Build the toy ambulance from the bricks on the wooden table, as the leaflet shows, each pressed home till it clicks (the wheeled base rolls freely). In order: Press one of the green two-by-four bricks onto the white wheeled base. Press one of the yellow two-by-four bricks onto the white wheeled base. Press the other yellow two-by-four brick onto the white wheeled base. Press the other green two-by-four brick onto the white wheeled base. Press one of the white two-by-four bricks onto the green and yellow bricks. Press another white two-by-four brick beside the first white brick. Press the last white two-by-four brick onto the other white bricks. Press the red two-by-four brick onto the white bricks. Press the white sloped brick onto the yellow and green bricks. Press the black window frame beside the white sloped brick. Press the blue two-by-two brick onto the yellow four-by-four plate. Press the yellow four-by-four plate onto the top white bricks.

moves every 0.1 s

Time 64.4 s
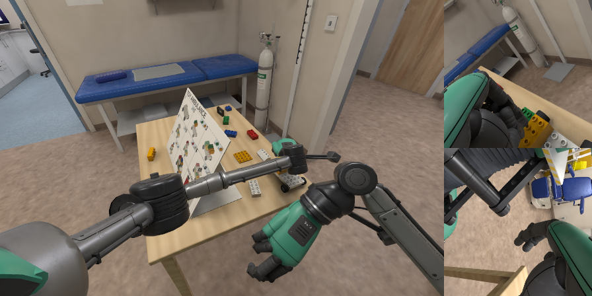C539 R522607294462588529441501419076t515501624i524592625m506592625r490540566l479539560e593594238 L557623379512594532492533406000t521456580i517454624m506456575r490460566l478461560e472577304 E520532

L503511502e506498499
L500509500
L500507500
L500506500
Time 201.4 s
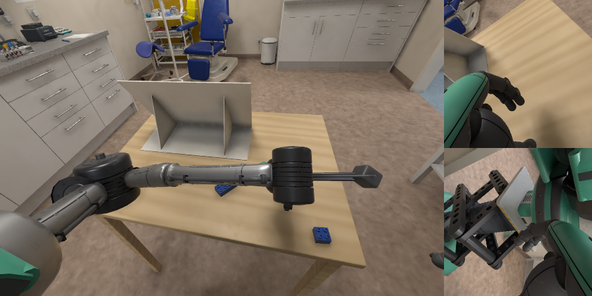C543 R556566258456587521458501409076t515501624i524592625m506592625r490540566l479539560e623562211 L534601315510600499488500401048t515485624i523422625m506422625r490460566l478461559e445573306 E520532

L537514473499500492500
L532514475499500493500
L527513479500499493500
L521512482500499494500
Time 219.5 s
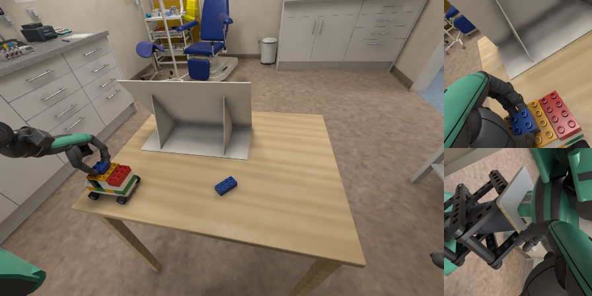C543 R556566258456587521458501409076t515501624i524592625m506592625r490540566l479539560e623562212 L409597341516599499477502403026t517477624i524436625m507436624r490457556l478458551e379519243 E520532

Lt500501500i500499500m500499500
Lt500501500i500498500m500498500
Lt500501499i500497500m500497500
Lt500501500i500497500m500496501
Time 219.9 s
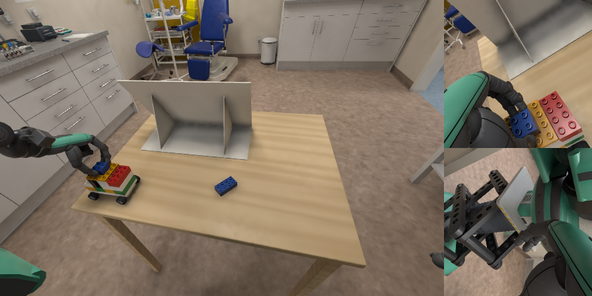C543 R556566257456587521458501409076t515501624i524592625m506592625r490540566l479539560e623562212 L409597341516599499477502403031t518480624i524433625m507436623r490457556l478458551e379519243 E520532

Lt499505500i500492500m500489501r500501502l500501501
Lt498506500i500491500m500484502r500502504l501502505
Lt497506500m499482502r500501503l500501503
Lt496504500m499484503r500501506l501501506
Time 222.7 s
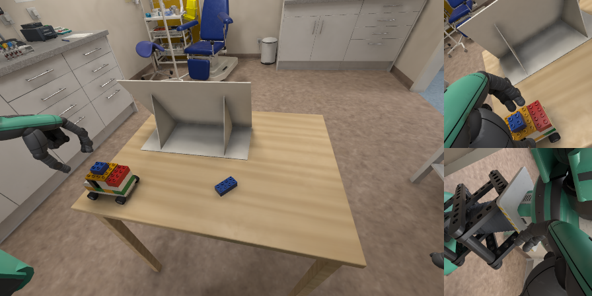C543 R556566257456587521458501409076t515501624i524592625m506592625r490540566l479539560e623562211 L416573325516599499477502403045t515483625i524424625m506423625r490460566l479461560e385512221 E520532

done
